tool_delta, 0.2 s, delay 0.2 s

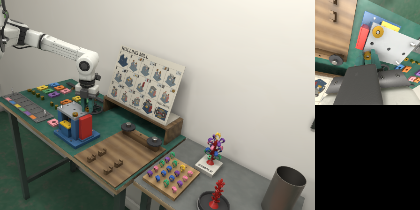R -260 586 1020, 0 100 0, -99 0 14, 22. Base. Camera 741, 6 46 89, 99 -12 0

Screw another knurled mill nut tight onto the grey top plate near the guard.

R499500499499499523511 B500500500
